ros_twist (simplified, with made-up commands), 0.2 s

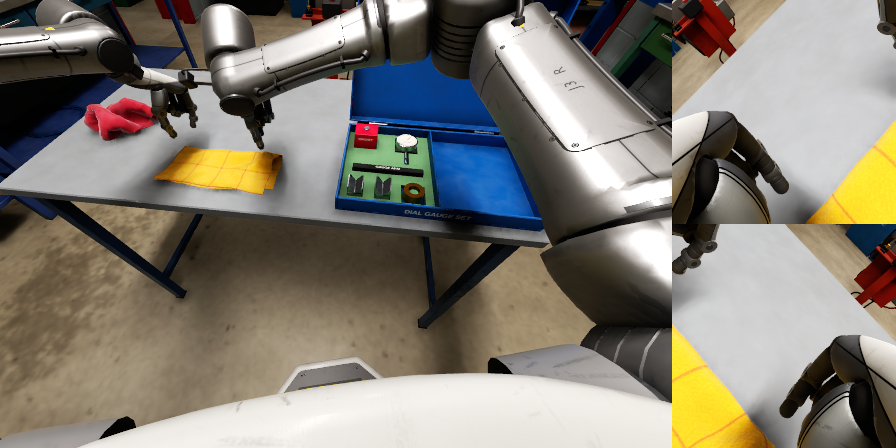R 678 102 899, -14 -3 -99, 99 0 -14, 28, tips 14 20 134, 16 81 135, 7 47 80, -11 43 71. L 743 294 898, -12 7 -99, -86 49 14, 28, tips 14 -20 134, 16 -81 136, 7 -47 80, -11 -43 71. Base. Head -8 54. Camera 129 -8 1271, 58 -8 -81, -14 -99 0

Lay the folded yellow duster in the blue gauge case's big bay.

right_twist: {linear: {x: -0.051, y: 0.102, z: -0.003}, angular: {x: -0.11, y: -0.14, z: 0.98}}
right_gripper: {position: 0.028}
right_thumb: {thumb_x: 0.000, thumb_y: 0.000, thumb_z: 0.000}
right_index: {index_x: 0.000, index_y: 0.000, index_z: 0.000}
right_middle: {middle_x: 0.000, middle_y: 0.000, middle_z: 0.000}
right_ring: {ring_x: 0.000, ring_y: 0.000, ring_z: 0.000}
left_twist: {linear: {x: -0.031, y: -0.072, z: -0.008}, angular: {x: -0.08, y: -0.07, z: -1.03}}
left_gripper: {position: 0.028}
left_thumb: {thumb_x: 0.000, thumb_y: 0.000, thumb_z: 0.000}
left_index: {index_x: 0.000, index_y: 0.000, index_z: 0.000}
left_middle: {middle_x: 0.000, middle_y: 0.000, middle_z: 0.000}
left_ring: {ring_x: 0.000, ring_y: 0.000, ring_z: 0.000}
cmd_vel: {linear: {x: 0.000, y: 0.000}, angular: {z: 0.00}}
head: {pan: 0.00, tilt: 0.00}
